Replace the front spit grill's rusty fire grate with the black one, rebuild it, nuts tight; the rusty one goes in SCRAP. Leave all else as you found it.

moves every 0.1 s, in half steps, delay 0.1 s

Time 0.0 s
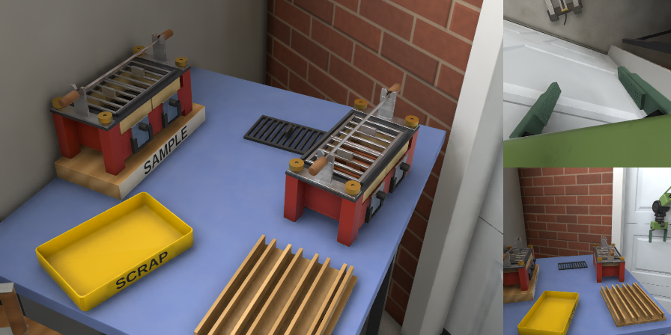C537 R676676489500600500410500544104e645552396

hold
R501492499
R503480494
R507460484
R511436477
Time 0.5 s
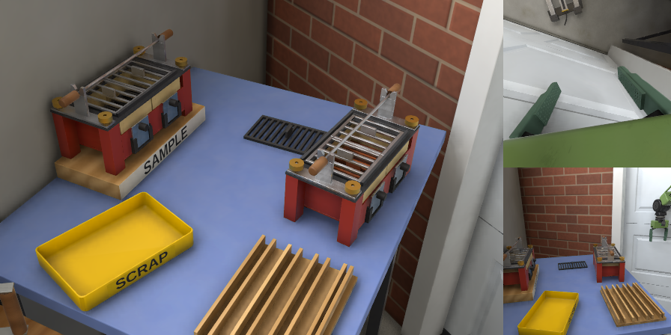C537 R676674489500600500410500544104e645550395

R512418470
R512408467
R513406466
R516406463
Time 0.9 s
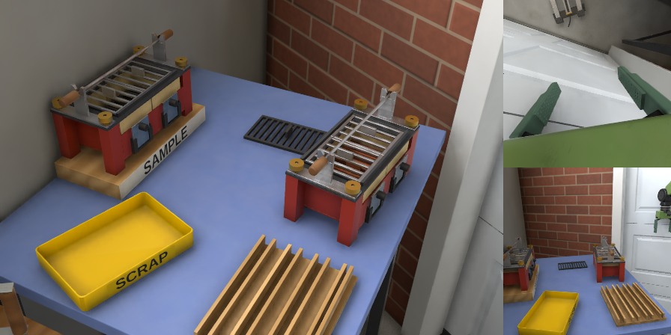C537 R679654482500600500410500544104e644540386

R521412454
R527422440
R530440427
R536456416
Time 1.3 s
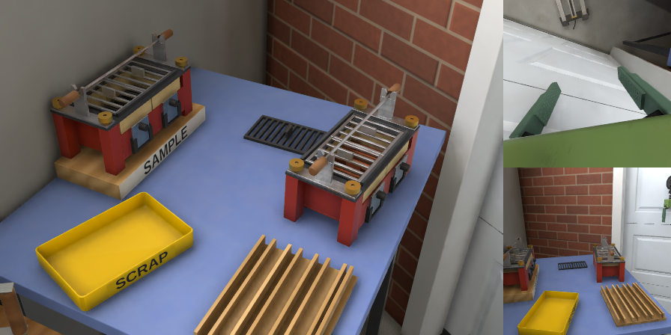C537 R684636470500600500410500544104e644529373

R538472410
R540480408
R541482407
R541482404
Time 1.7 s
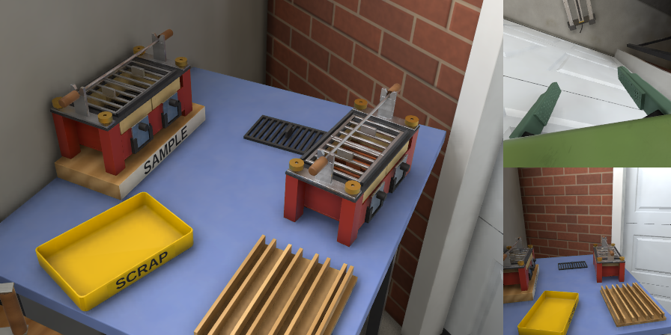C537 R692630453500600500410500544104e646519358

R540482406
R538484407
R538484410
R534484417
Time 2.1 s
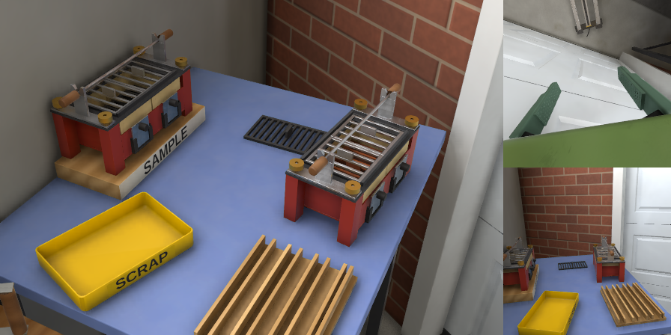C537 R701627432500600501410500544104e648511343

R528490436
R517494458
R511496480
R504496493
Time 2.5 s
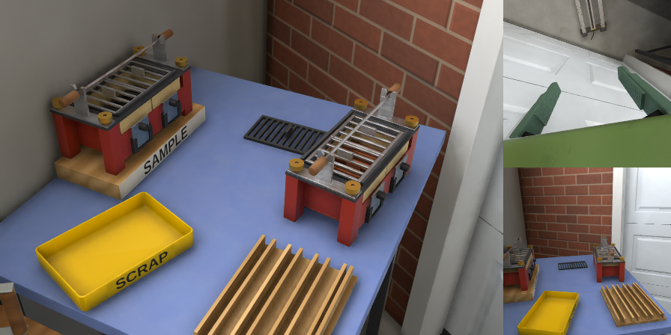C537 R707624417500600500410500544104e648507334

hold
hold
hold
B500500503
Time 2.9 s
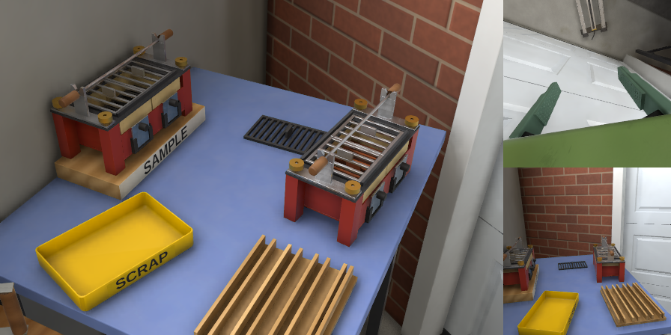C537 R707624417500600500410500544104e648507333

B502500511
B503500522
B505500534
B507500544
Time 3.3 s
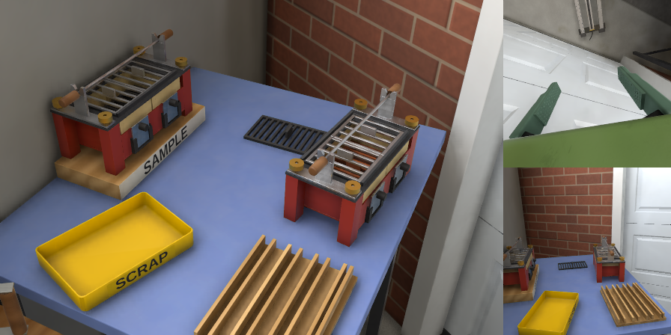C537 R700624423500600500408500540104e646507335

B508499552
B509499560
B510499567
B511497572
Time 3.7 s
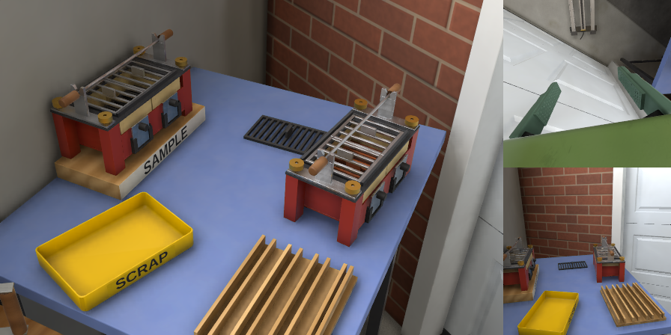C537 R677624438500600500403500526104e634507345

B511497575
B511497577
B511496577
B511495576
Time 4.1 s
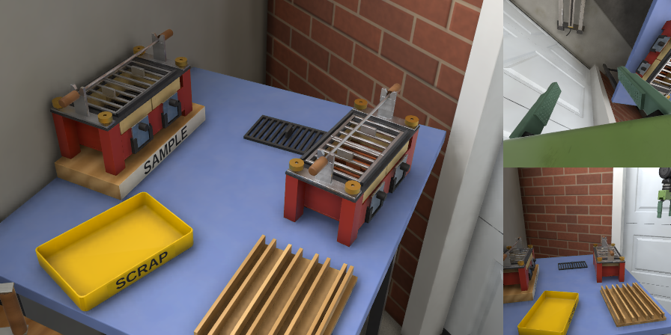C537 R630624458500600500400500500104e616507356

B510494573
B509494568
B508495561
B506496554
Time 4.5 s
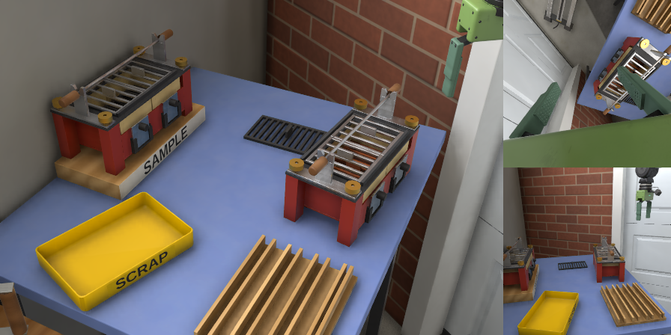C537 R590624464500600500402500479104e597507361

B505496546
B504496536
B503497525
B502499514
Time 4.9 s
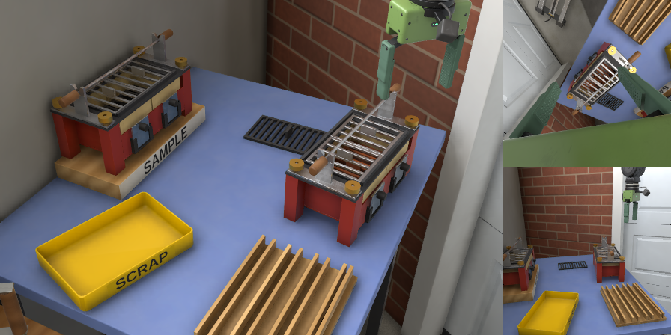C537 R566624463500600500406500466104e585507362

hold
hold
B500500500
hold
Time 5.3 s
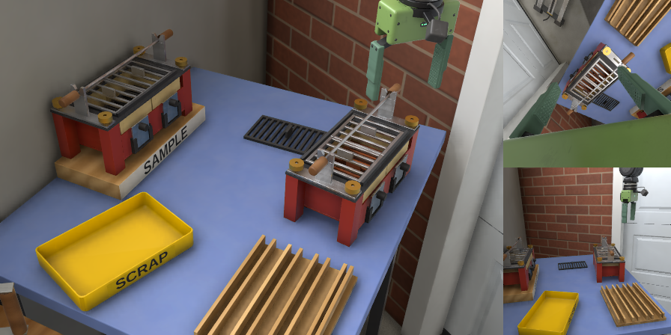C537 R563624463500600500406500465104e583507362

hold
hold
hold
R496506510500510500495
R492514523500522500480
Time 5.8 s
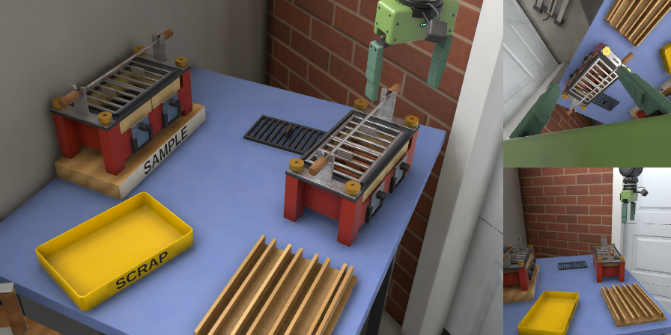C537 R563624463500600500406500466104e583507362

R484528543500540500500
R480538559500556500477
R477546571500568500500
R477548574500574500474
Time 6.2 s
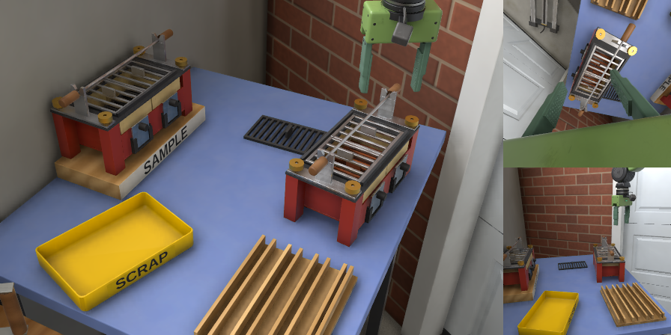C537 R559631473500600500400500500071e581512372

R477546571500572500500
R481542564500564500487
R486530547503546500500
R492518529503528500500
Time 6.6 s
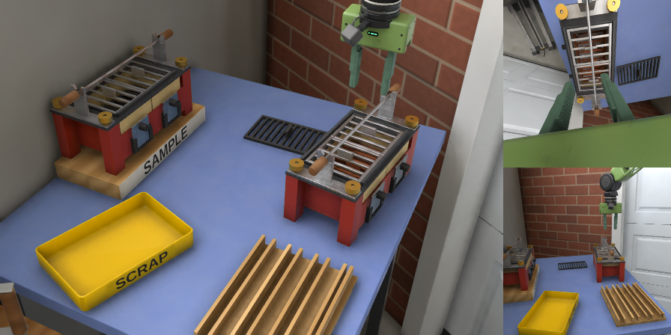C537 R554640488500600499413501549046e577523387

R496506513500514500500
R499502504500504500500
hold
hold
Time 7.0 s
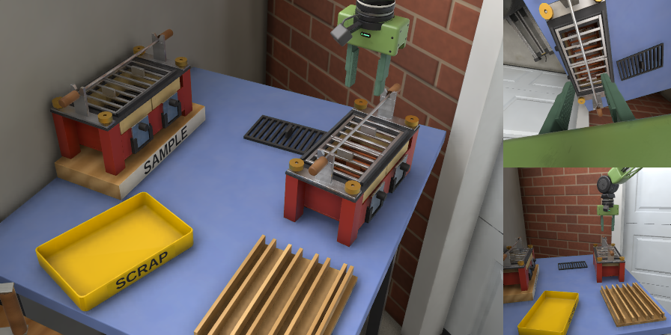C537 R553642491500600500418500557046e575526391

hold
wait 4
R500512500500500500485
R501530501500500500470
R500554503
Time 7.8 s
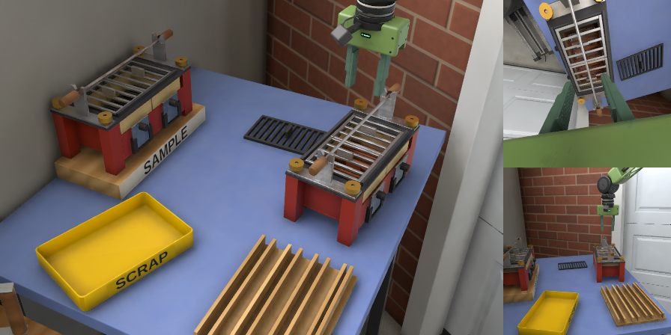C537 R553642491500600500417500556044e575526391

R500572503
R499576501
R500570500
R500550500
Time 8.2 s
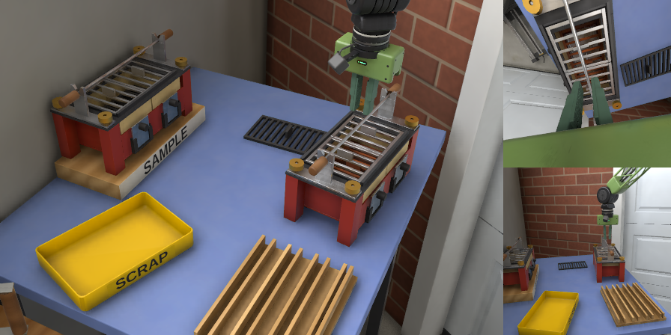C537 R553655491500600500417500556016e574531397

R501530499
R501512499
hold
hold
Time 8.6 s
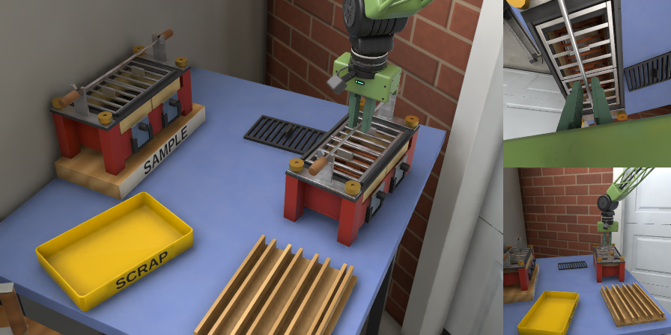C537 R553665491500600500417500556016e574533400

R500500500500500500484
hold
hold
hold
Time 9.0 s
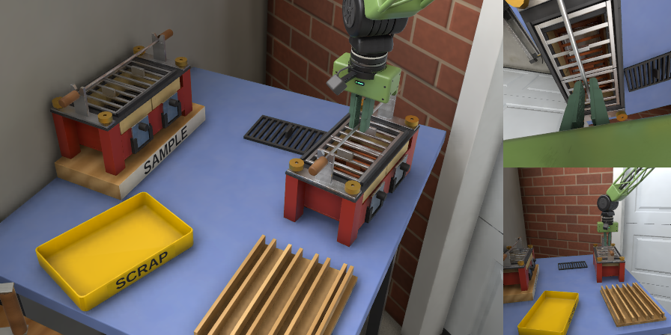C537 R553665491500600500417500556011e574534400

hold
hold
hold
hold
R500486500
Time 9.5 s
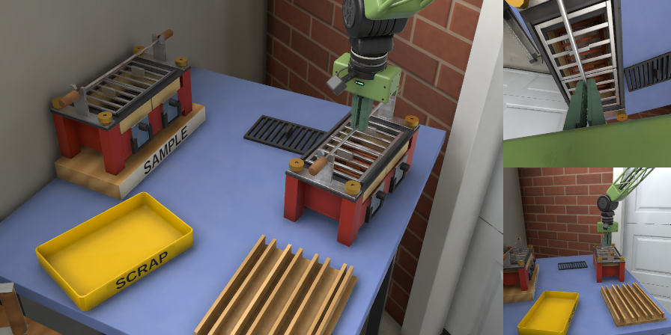C537 R553665491500600500417500556005e574534400

R500470500
R500456500
R496452499
R476460485
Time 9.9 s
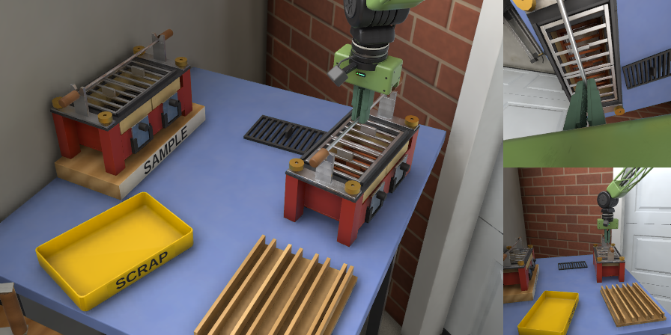C537 R553659491500600500417500556005e574531398

R453474472
R427492458
R412502447
R405510443
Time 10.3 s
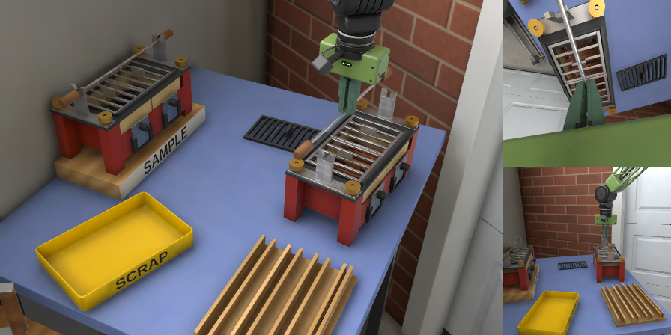C537 R544653486500600500417500556005e569528392

R406518445
R408528446
R409532447
R412536447
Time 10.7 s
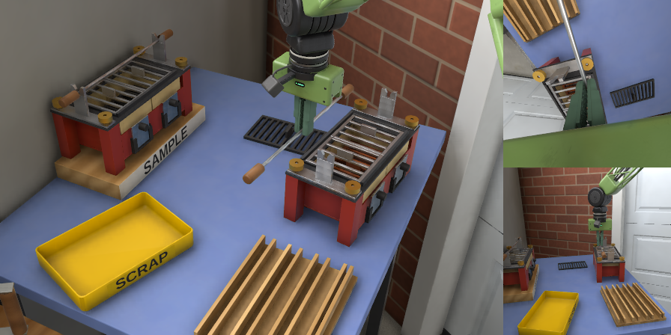C537 R523657473501600500417500556005e558526386

R417544451
R431562459
R448582470
R473600482
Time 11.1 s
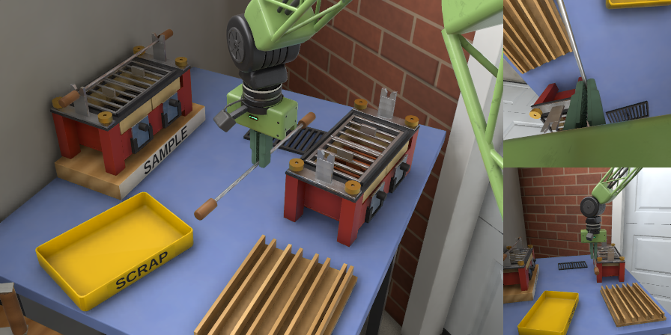C537 R505668463501600500417500556005e546530385

R491606495
R500602500
R500590500
R500566500
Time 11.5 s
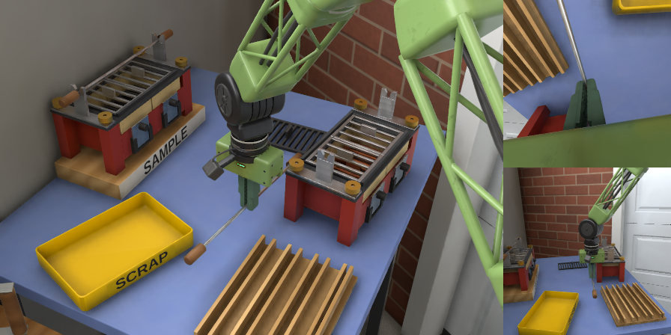C537 R502688460500600500417501556005e538540394

R500540500
R500518500
hold
hold
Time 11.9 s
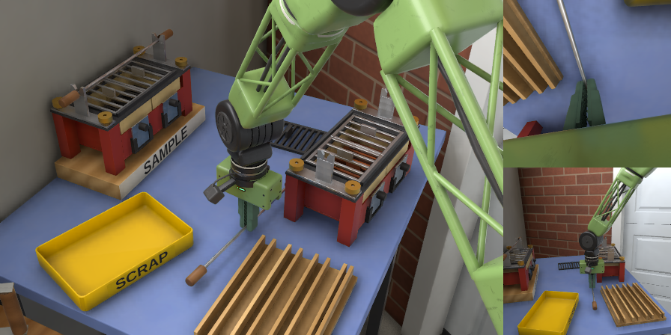C537 R501701460500600500417500556005e536546399

hold
hold
R500506500
R501512501
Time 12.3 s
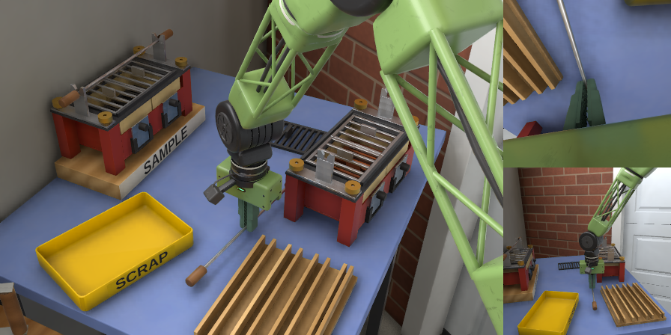C537 R501701460500600500417500556005e536546399

R501516501
R500514500
R500510500
hold
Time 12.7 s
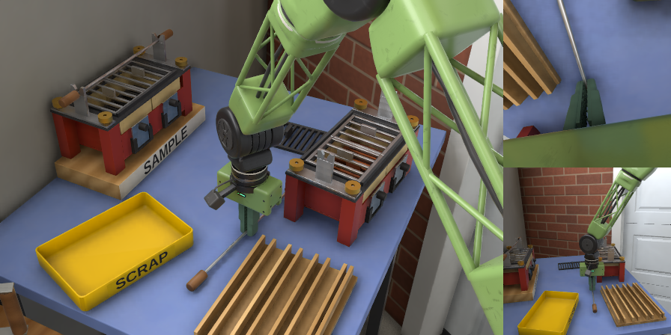C537 R502704461500600500417500556005e535548400

hold
hold
R500500500500498500510
R500500500500498500509
hold
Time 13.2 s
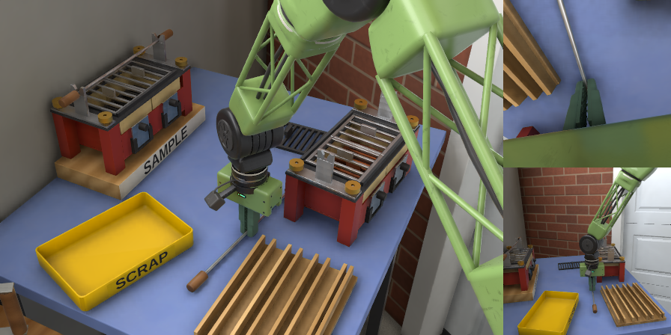C537 R502704461500600500417500556008e535548400

hold
hold
hold
R499486501
R500468500499498501500
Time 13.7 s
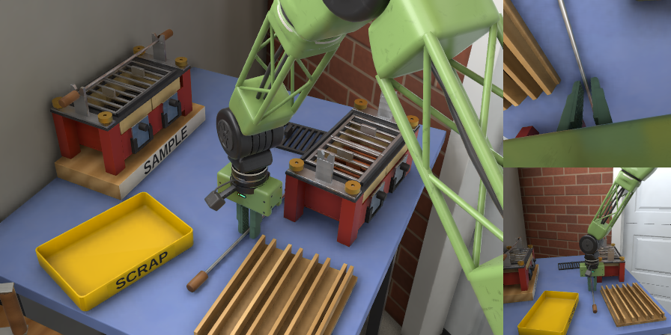C537 R502704461500600500417500556015e535548400

R504442501500484500500
R509420505500470500500
R516404512500458500500
R526400519500452500500
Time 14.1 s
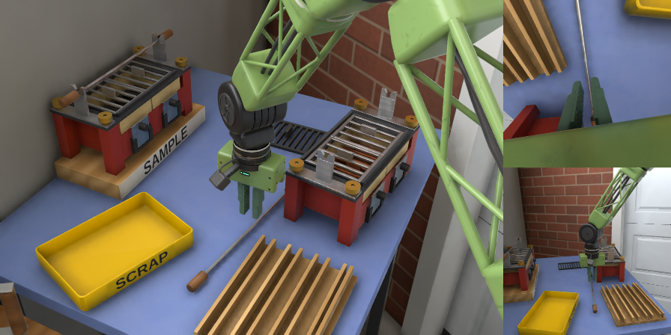C537 R503690462500600500409500542015e539541395

R536402526500448500500
R546412530500446500500
R562434542500446500500
R576456553500446500503
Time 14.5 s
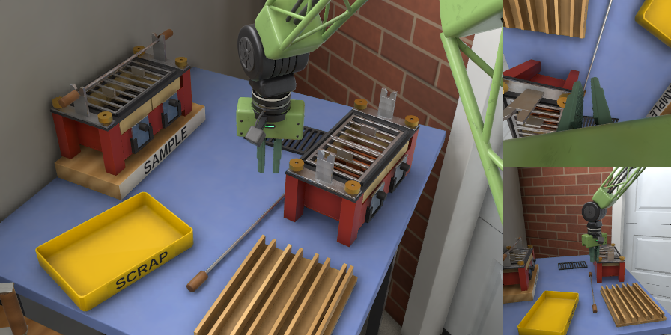C537 R512669468500600500400500503015e548531389

R585476561500446500500
R588486561500448500500
R587492563500450500500
R588492561500450500500
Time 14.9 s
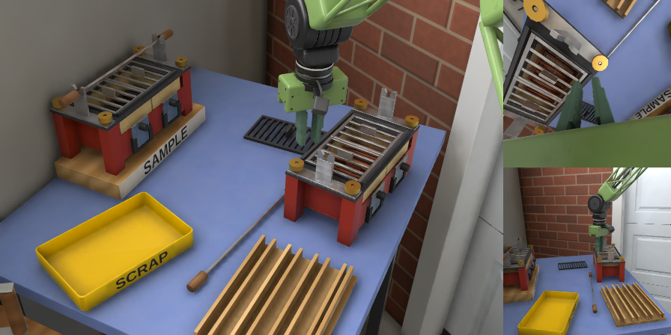C537 R528664479499600500405499467018e560531393

R588490561501448499500
R588490561501450499500
R582492559500454500500
R575494552500458500500
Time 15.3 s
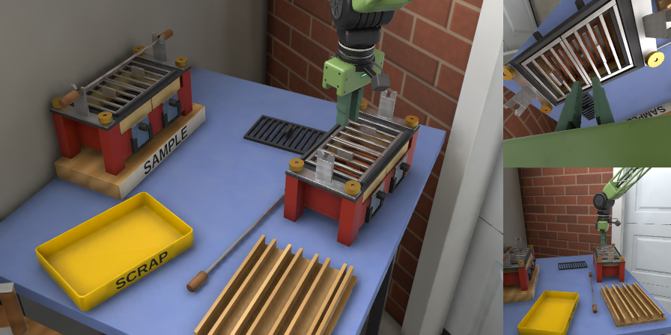C537 R550662495499600500428499431018e571534400

R553494537501468499500
R532496522501480499500
R514500511
R506500503500498500500
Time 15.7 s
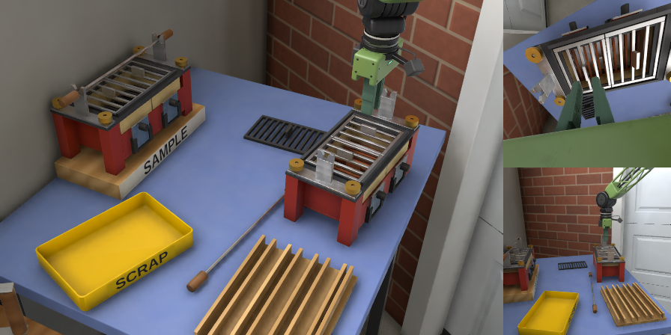C537 R560661501500600500443500418018e577537404

hold
hold
hold
R500514500
R500530500
